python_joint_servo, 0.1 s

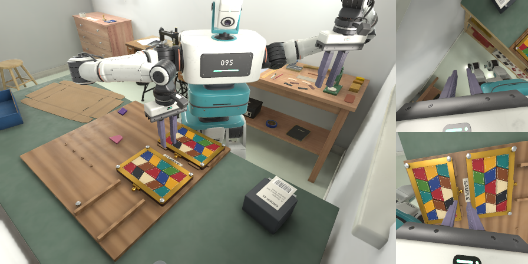R joints 100 61 -86 126 -79 97 38, 355 -241 73, 0 0 -100, 46 -89 0, 29. L joints 140 62 -99 109 126 -115 53, 329 300 261, 0 0 -100, 0 -100 0, 29. Torso joints 345. Base. Camera 992 -230 602, -78 12 -61, 13 99 2
right.servo_j([1.749, 1.066, -1.507, 2.193, -1.371, 1.700, 0.667])
right.gripper.move(0.029)
left.servo_j([2.450, 1.080, -1.727, 1.904, 2.196, -2.006, 0.934])
left.gripper.move(0.029)
torso.move(0.345)
base.move(0.000, 0.000, 0.000)

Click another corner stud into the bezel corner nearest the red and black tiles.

right.servo_j([1.741, 1.091, -1.506, 2.154, -1.385, 1.709, 0.597])
left.servo_j([2.450, 1.079, -1.727, 1.903, 2.196, -2.005, 0.934])
